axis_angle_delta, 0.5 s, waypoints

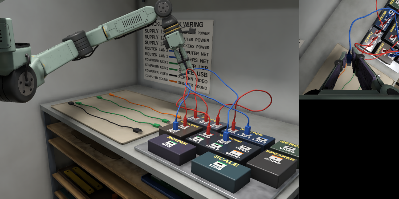R 850 -124 1017, 22 -33 -92, -83 -55 0, 14. Base. Camera 6 -833 1207, 64 71 -28, 74 -67 -1

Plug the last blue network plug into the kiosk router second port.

position: -2.4 -8.8 3.5; rotation: -0.34 -0.30 0.89 19.1; gripper: 0.4
